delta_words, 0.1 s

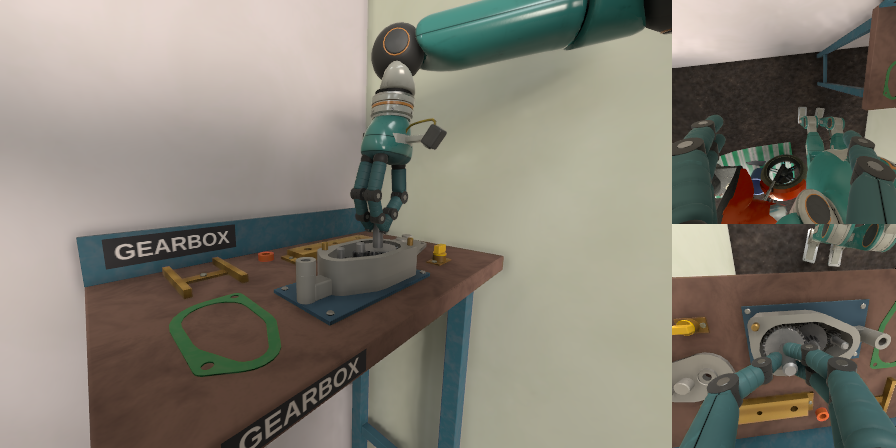R 67 63 395, -8 100 -5, -72 -9 -68, 2, tips 0 -10 145, 12 7 145, -12 12 147. L -425 -197 -54, 0 100 0, 82 0 57, 126, tips 0 75 145, 12 -74 147, -12 -74 147. Base. Head -34 10. Camera 148, 0 17 99, 100 0 0

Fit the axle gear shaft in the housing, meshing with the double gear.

R down 1 open 4t500490505i500512504m500507503 L right 0 B500500500
